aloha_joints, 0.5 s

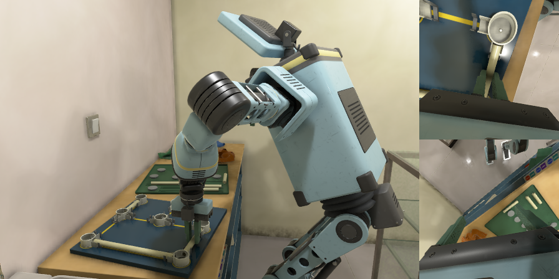R joints 106 45 -60 140 102 -110 96, 318 -181 1006, 0 0 -100, 0 100 0, 110. L joints 65 105 -87 135 -120 50 -31, 211 454 761, -1 1 -100, -96 -29 1, 15. Torso joints 404. Base. Camera -297 1074 1249, 57 -79 -23, -82 -58 -2
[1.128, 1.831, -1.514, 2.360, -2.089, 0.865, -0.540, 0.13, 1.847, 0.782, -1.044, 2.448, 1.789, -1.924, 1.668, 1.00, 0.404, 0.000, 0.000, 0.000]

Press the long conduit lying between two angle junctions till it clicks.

[1.128, 1.838, -1.508, 2.365, -2.081, 0.868, -0.544, 0.27, 1.847, 0.783, -1.044, 2.448, 1.789, -1.924, 1.668, 1.00, 0.404, 0.000, 0.000, 0.000]
